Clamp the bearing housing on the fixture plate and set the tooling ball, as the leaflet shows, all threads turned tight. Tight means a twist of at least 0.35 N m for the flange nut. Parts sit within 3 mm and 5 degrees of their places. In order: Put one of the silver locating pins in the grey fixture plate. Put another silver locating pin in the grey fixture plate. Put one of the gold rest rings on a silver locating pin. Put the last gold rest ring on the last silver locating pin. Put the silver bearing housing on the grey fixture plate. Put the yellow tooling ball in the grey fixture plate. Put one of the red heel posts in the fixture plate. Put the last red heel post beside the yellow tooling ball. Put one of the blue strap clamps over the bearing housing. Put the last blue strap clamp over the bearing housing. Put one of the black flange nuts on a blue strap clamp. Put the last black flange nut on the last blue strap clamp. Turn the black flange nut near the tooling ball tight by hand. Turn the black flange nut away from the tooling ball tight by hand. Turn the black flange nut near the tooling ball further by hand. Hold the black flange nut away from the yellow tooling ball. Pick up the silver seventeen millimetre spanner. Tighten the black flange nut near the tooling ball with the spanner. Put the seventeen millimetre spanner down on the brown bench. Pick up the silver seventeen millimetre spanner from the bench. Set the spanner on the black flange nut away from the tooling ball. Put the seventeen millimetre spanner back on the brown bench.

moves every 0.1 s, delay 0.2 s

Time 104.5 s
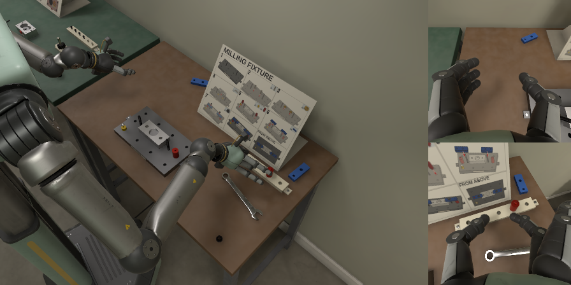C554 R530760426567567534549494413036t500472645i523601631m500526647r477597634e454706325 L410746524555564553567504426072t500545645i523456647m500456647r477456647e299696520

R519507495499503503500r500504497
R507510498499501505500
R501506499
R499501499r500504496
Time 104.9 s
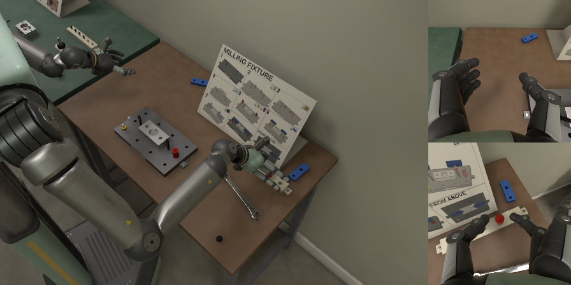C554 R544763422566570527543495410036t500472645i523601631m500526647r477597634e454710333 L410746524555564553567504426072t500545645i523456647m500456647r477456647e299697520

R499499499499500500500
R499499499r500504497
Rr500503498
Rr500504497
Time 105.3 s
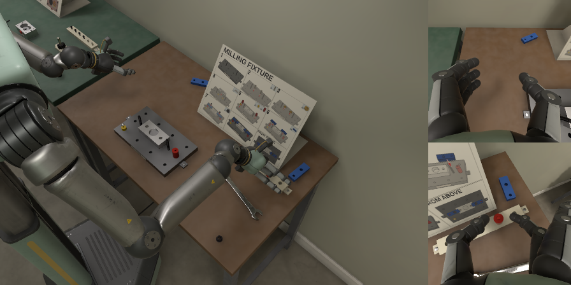C554 R545765422564572526543495410036t500472645i523601631m500526647r477599632e455710335 L410746524555564553567504426072t500545645i523456647m500456647r477456647e299697520

Rr500501499
hold
R499500500
R501504501
R502510502
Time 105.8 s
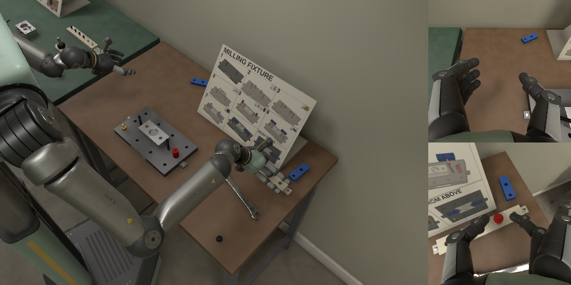C554 R545765422564572526543495410036t500472645i523601631m500526647r477602629e455710335 L410746524555564553567504426072t500545645i523456647m500456647r477456647e299697520

R502514502
R501516501
R500514501
R500512500
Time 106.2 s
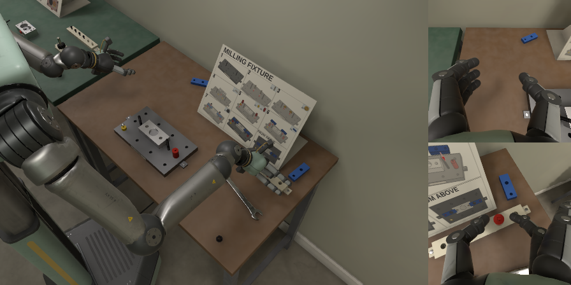C554 R546769423564572526543495410036t500472645i523601631m500526647r477602629e455711337 L410746524555564553567504426072t500545645i523456647m500456647r477456647e299697520

R499510499
R499507499e502499502
hold
hold
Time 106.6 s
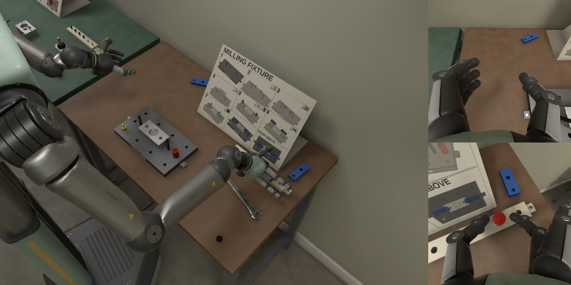C554 R546775423564572526543495410036t500472645i523601631m500526647r477602629e454712339 L410746524555564553567504426072t500545645i523456647m500456647r477456647e299697520

hold
Rt500503500i500502498m500497500
Rt500505500m500495500
hold
Rt500505500i500502498m500495500
Rt500505500m500495500
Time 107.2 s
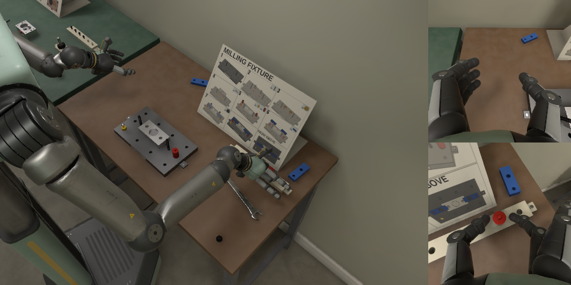C554 R546776423564572526543495410032t500474645i523601631m500524647r477602629e455712339 L410746524555564553567504426072t500545645i523456647m500456647r477456647e299697520

Rt500505500m500495500
Rt500505500m500495500
Rt500501499m500497499
Rt500505498i500501499m500491497r500498502
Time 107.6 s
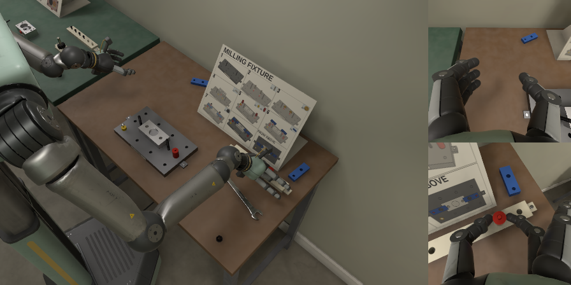C554 R546776423564572526543495410021t500479645i523600631m500519647r477602629e455712339 L410746524555564553567504426072t500545645i523456647m500456647r477456647e299697520

Rt500509497i500497502m500485494r500494505
Rt500510496i500494505m500484493
Rt500511496i500493505m500484494r500494505
Ri500495503r500494505
Ri500496502r500494505
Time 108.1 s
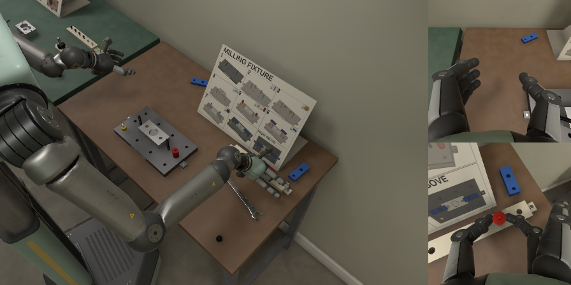C554 R546776423564572526543495410018t500480645i523594637m500517646r477597634e455712339 L410746524555564553567504426072t500545645i523456647m500456647r477456647e299697520

Ri500494504r500493505
R499496499501500499500i500493504
R499490499501500498500
R499481500501500496500
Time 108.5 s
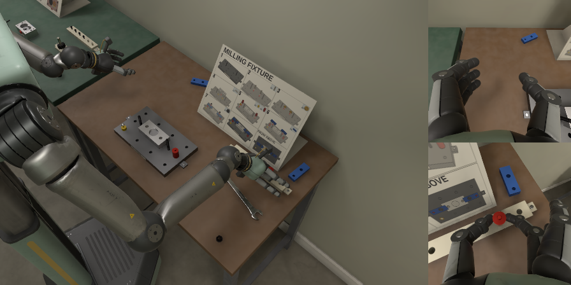C554 R546776423564572526543495410018t500480644i523588640m500517646r477590639e455712339 L410746524555564553567504426072t500545645i523456647m500456647r477456647e299697520

R497472501502500494500i500496502r500498501
R489472508501497494500i500496502
R477476519499492494500e501495491
R466483530498487494500i500497501r500497502e502496495
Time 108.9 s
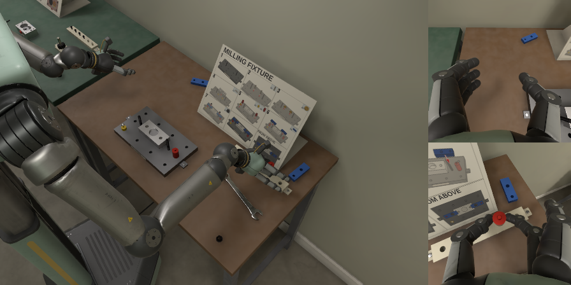C554 R545766424569567528543494410018t500480644i523582643m500517646r477588641e454711335 L410746524555564553567504426072t500545645i523456647m500456647r477456647e299697520

R459490536497484494500e501499500
R455495540496483495500e500502506
R454496541495483496500i500499500r500499500e501504510
R454497541495483496500e502504512
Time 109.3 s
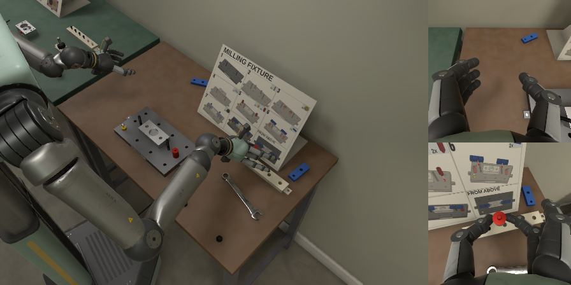C554 R530760437567562540559486421018t500480644i523578645m500517646r477585642e454709332 L410746524555564553567504426072t500545645i523456647m500456647r477456647e299696520

R454497540496483495500e502504514
R455496540496483496500r500498501e501505516
R454496540496482496500r500496502e501505519
R454496539496482496500e502505520
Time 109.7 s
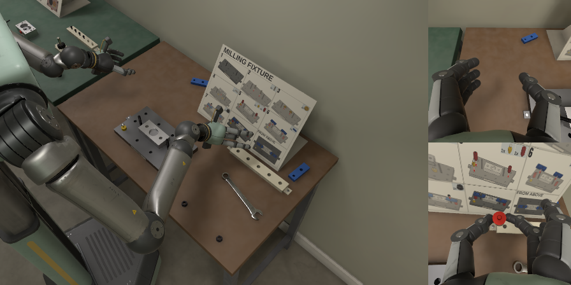C554 R510759456560561552576477439018t500480644i523577645m500517646r477584642e455711337 L410746524555564553567504426072t500545645i523456647m500456647r477456647e299696520

R453497537496482497500e502505521
R451497537496481497500e501505522
R451497534496480498500r500498501e500504522
R449498531495479499500e500503521
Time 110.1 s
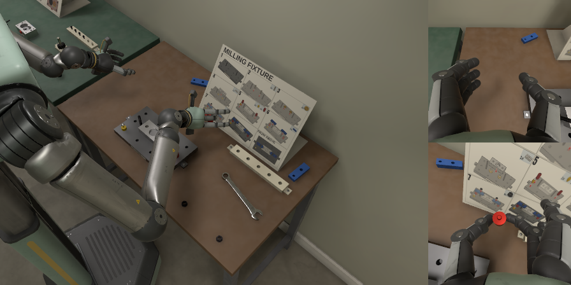C554 R489758473548562562588469464018t500480644i523577645m500517646r477581644e456713346 L410746524555564553567504426072t500545645i523456647m500456647r477456647e299697520

R447499528495477500500e500503522
R446499523496476501500e501502520
R445500517496475503500e501501519
R442501508496473506500e502499518
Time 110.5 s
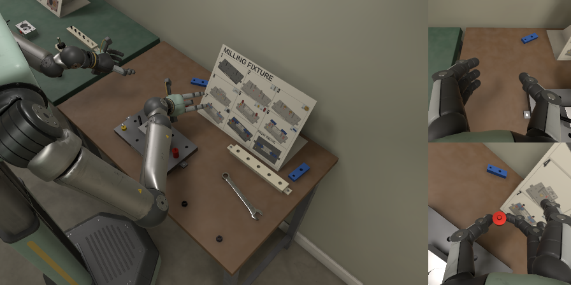C554 R466758487527566570594465497018t500480644i523577645m500517646r477579645e455715355 L410746524555564553567504426072t500545645i523456647m500456647r477456647e299696520

R442503498495471508500e505496515
R444505491495471510500e506495515
R449505487495474511500e506495516
R456506487495477511500
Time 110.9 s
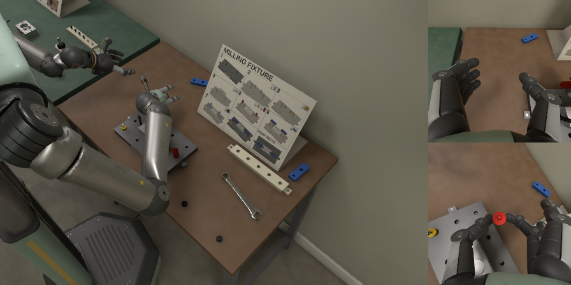C554 R440759490492571570589474537018t500480644i523578645m500517646r477579645e456715362 L410746524555564553567503426072t500545645i523456647m500456647r477456647e299696520

R466509490495480509500
R478513493496485508500
R491515497497490507500
R499513498498495504500
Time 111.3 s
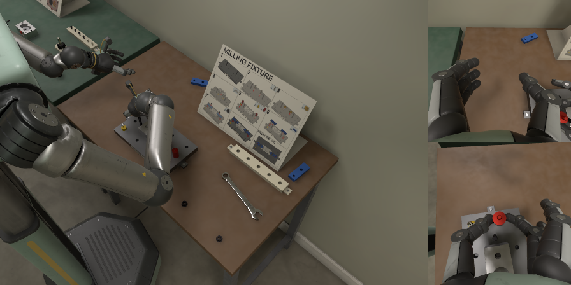C554 R421763485461573556574489566018t500480644i523578645m500517646r477579645e458713369 L410746524555564553567504426072t500545645i523456647m500456647r477456647e299697520

R500508499499498502500
R500504498
R500503498
hold
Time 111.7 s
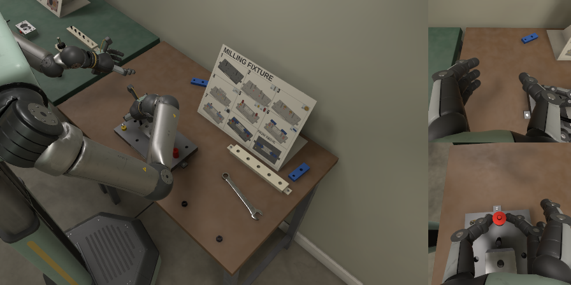C554 R420768485453572552570495571018t500480644i523578645m500517646r477579645e458713373 L410746524555564553567504426072t500545645i523456647m500456647r477456647e299697520

R499501499
hold
hold
hold
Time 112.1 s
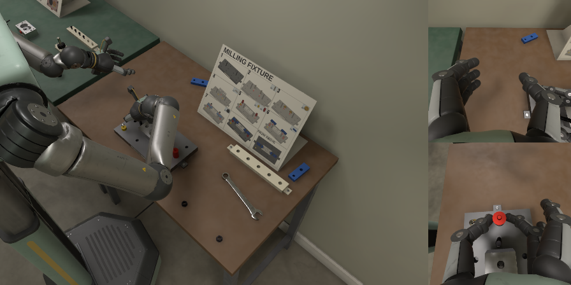C554 R420769485453572551570495571018t500480644i523578645m500517646r477579645e457713373 L410746524555564553567503426072t500545645i523456647m500456647r477456647e299697520

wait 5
R501499498
hold
R500499498
hold
hold
R498500497
R497502496500500499500
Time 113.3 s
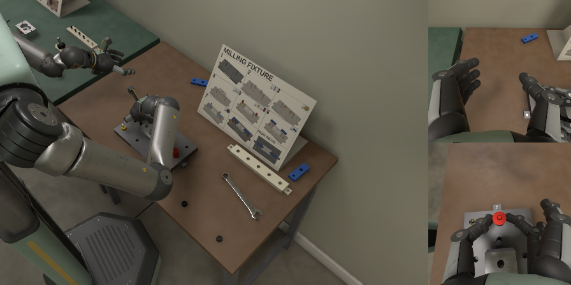C554 R420769485453572552570495571018t500480644i523578645m500517646r477579645e457713373 L410746524555564553567503426072t500545645i523456647m500456647r477456647e299697520

R497502497
hold
R500501499
R500503499
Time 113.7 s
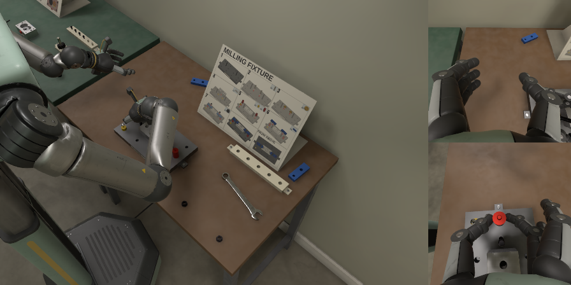C554 R419770484454572551570494571018t500480644i523578645m500517646r477579645e457713373 L410746524555564553567504426072t500545645i523456647m500456647r477456647e299697520

R500503499
R500502498
R500502498
R499502498
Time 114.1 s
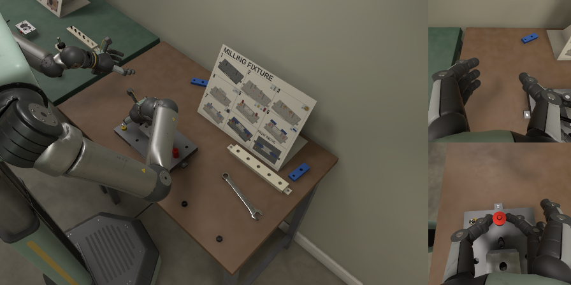C554 R420771484454572551570494571018t500480644i523578645m500517646r477579645e457714373 L410746524555564553567504426072t500545645i523456647m500456647r477456647e299697520

R499501499
hold
hold
hold
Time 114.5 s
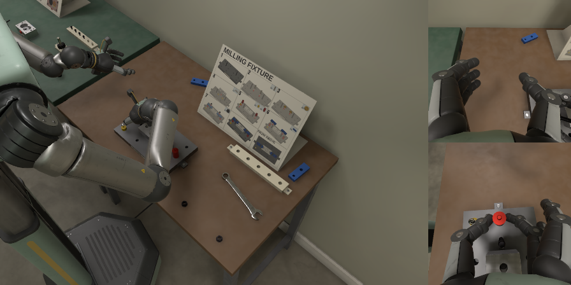C554 R419772484454572551570494571018t500481644i523578645m500517646r477579645e456714373 L410746524555564553567503426072t500545645i523456647m500456647r477456647e299697520

R500500499
R500501499
R500502499
R500504499t500508497m500488496
R500504499t500503499m500496499
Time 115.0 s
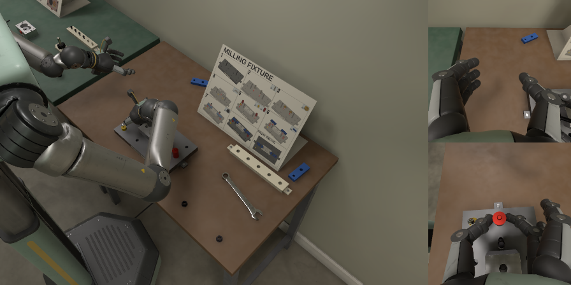C554 R420773484454572551570494571018t500480644i523578645m500517646r477579645e456714373 L410746524555564553567503426072t500545645i523456647m500456647r477456647e299697520

R500502499t500499500m500501500
hold
Rt500499500m500501500
Rt500499500
Rt500497500i500502499m500503500r500502499
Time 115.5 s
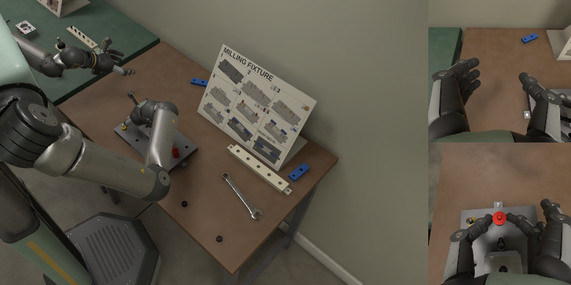C554 R420775484454572551570494571022t500479645i523578645m500518647r477579645e456714373 L410746524555564553567503426072t500545645i523456647m500456647r477456647e299696520

Rt500493500i500509496m500507500r500509495
Rt500493500i500513493r500514492
R499499498t500496500i500517490r500514492
Ri500516489r500513491 Li500499500r500499500
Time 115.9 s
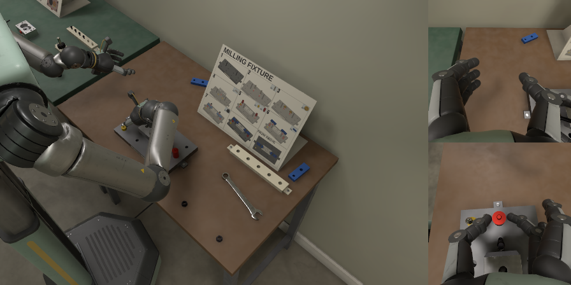C554 R420775484454572551570494571030t500475645i523582643m500523647r477584643e456714373 L410746524555564553567504426072t500545645i523456647m500456647r477456647e299697520

Ri500512491r500509493 Lt500506502i500489501m500495501r500489501
Rr500507494 Lt500516503i500471498m500485502r500471499
Ri500504497r500505496 Lt500524501i500458492m500476500r500461494
Lt500522499i500461488m500476498r500456484
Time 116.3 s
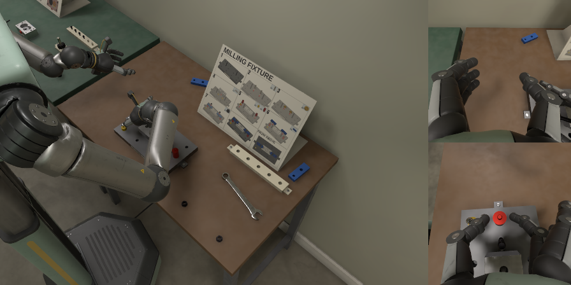C554 R420775484454572551570494571036t500472645i523600631m500526647r477599632e456714373 L410746524555564553567503426083t500551647i523445648m500451648r477445648e299697520

Rr500502498 Li500470486m500484498r500473488
Lt500509498i500481488r500484490
Lt500506499r500491493
hold
